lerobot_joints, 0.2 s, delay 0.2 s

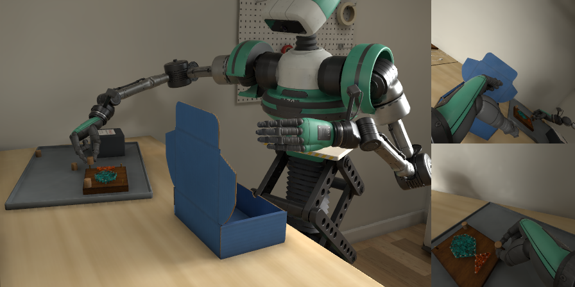R joints 56 81 -58 90 100 -32 28, 573 -411 59, 18 54 -82, 95 -32 0, 3, tips 15 33 124, 16 57 125, 6 45 63, -10 43 56, -22 41 51. L joints -13 22 15 143 80 -43 35, 407 124 211, 20 -97 -15, -96 -16 -22, 96, tips 15 12 123, 21 -106 124, 4 -106 125, -13 -107 122, -28 -104 102. Torso joints 231. Base. Camera 1221 654 430, -73 -63 -26, -66 75 1
{"right_j1.pos": 55.6, "right_j2.pos": 81.4, "right_j3.pos": -58.4, "right_j4.pos": 90.0, "right_j5.pos": 99.8, "right_j6.pos": -32.2, "right_j7.pos": 28.4, "right_grip.pos": 3, "right_thumb_x.pos": 15.3, "right_thumb_y.pos": 33.1, "right_thumb_z.pos": 124.0, "right_index_x.pos": 16.0, "right_index_y.pos": 57.0, "right_index_z.pos": 125.3, "right_middle_x.pos": 6.2, "right_middle_y.pos": 45.4, "right_middle_z.pos": 62.5, "right_ring_x.pos": -10.1, "right_ring_y.pos": 42.6, "right_ring_z.pos": 56.1, "right_little_x.pos": -21.7, "right_little_y.pos": 41.5, "right_little_z.pos": 51.2, "left_j1.pos": -12.6, "left_j2.pos": 22.4, "left_j3.pos": 14.6, "left_j4.pos": 142.8, "left_j5.pos": 80.4, "left_j6.pos": -43.4, "left_j7.pos": 34.5, "left_grip.pos": 100, "left_thumb_x.pos": 15.0, "left_thumb_y.pos": 11.9, "left_thumb_z.pos": 123.1, "left_index_x.pos": 21.1, "left_index_y.pos": -105.6, "left_index_z.pos": 124.2, "left_middle_x.pos": 4.0, "left_middle_y.pos": -106.2, "left_middle_z.pos": 125.3, "left_ring_x.pos": -12.6, "left_ring_y.pos": -106.9, "left_ring_z.pos": 121.5, "left_little_x.pos": -28.1, "left_little_y.pos": -104.4, "left_little_z.pos": 102.2, "t1.pos": 231.0, "forward.pos": 0.0, "left.pos": 0.0, "turn_left.pos": 0.0}

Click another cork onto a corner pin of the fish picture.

{"right_j1.pos": 55.1, "right_j2.pos": 80.7, "right_j3.pos": -58.4, "right_j4.pos": 88.9, "right_j5.pos": 100.4, "right_j6.pos": -31.7, "right_j7.pos": 27.2, "right_grip.pos": 0, "right_thumb_x.pos": 16.9, "right_thumb_y.pos": 49.6, "right_thumb_z.pos": 118.8, "right_index_x.pos": 19.0, "right_index_y.pos": 41.0, "right_index_z.pos": 119.2, "right_middle_x.pos": 6.1, "right_middle_y.pos": 45.4, "right_middle_z.pos": 62.5, "right_ring_x.pos": -10.1, "right_ring_y.pos": 42.5, "right_ring_z.pos": 56.0, "right_little_x.pos": -21.3, "right_little_y.pos": 41.5, "right_little_z.pos": 51.2, "left_j1.pos": -12.7, "left_j2.pos": 22.4, "left_j3.pos": 14.6, "left_j4.pos": 142.8, "left_j5.pos": 80.4, "left_j6.pos": -43.4, "left_j7.pos": 34.5, "left_grip.pos": 100, "left_thumb_x.pos": 15.0, "left_thumb_y.pos": 11.9, "left_thumb_z.pos": 123.1, "left_index_x.pos": 21.1, "left_index_y.pos": -105.6, "left_index_z.pos": 124.2, "left_middle_x.pos": 4.0, "left_middle_y.pos": -106.2, "left_middle_z.pos": 125.3, "left_ring_x.pos": -12.6, "left_ring_y.pos": -106.9, "left_ring_z.pos": 121.5, "left_little_x.pos": -28.1, "left_little_y.pos": -104.4, "left_little_z.pos": 102.2, "t1.pos": 231.1, "forward.pos": -0.1, "left.pos": 0.0, "turn_left.pos": 0.0}
